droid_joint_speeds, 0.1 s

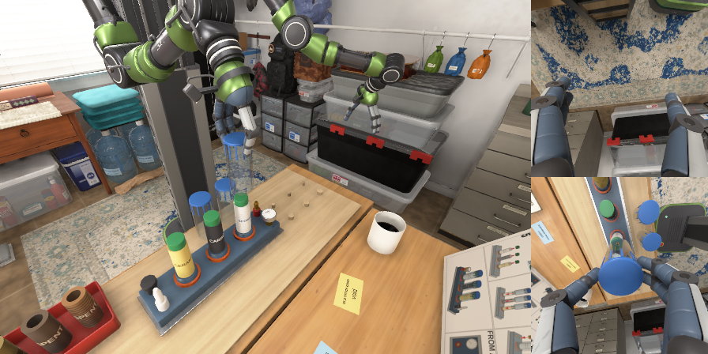R joints -19 20 98 -10 -79 -165, 613 -55 1149, 0 0 -100, -100 -5 0, 48, tips 0 -32 145, 12 32 147, -12 33 147. L joints 41 33 46 -26 -110 -43, 442 593 970, 0 0 -100, -100 0 0, 126, tips 0 75 145, 12 -74 147, -12 -74 147. Torso joints 838. Base. Camera 1014 -248 1383, -68 44 -59, 55 84 -1

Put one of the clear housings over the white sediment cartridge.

[0.02, 0.08, -0.13, 0.05, -0.01, -0.11, 0.74, 0.000, 0.000, 0.000, 0.000, 0.000, 0.000, 0.000, 0.000, 0.000, 0.00, 0.00, 0.00, 0.00, 0.00, 0.00, 0.00, 0.000, 0.000, 0.000, 0.000, 0.000, 0.000, 0.000, 0.000, 0.000, 0.000, 0.000, 0.000, 0.00]
